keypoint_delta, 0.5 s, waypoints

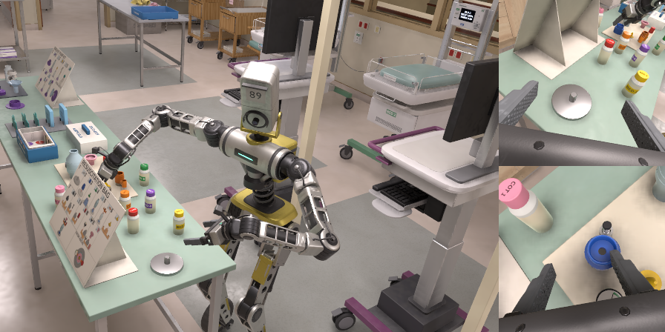R -555 1084 1773, -59 80 -5, -8 0 100, 72. L -79 968 1334, -80 45 40, 45 0 89, 110. Base. Camera 1159, 5 46 88, 100 -10 0

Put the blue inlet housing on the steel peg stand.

R498499525501500499500500499 L500500500
